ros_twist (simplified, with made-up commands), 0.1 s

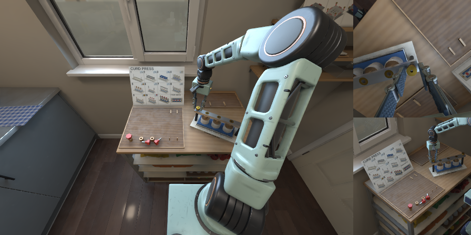R 545 1 1040, 1 -1 -100, 47 88 0, 34. Base. Camera -2 136 1561, 65 0 -76, 1 -100 0

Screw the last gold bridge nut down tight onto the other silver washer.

twist: {linear: {x: 0.000, y: 0.000, z: 0.000}, angular: {x: 0.00, y: 0.00, z: -0.03}}
gripper: {position: 0.016}
cmd_vel: {linear: {x: 0.000, y: 0.000}, angular: {z: 0.00}}
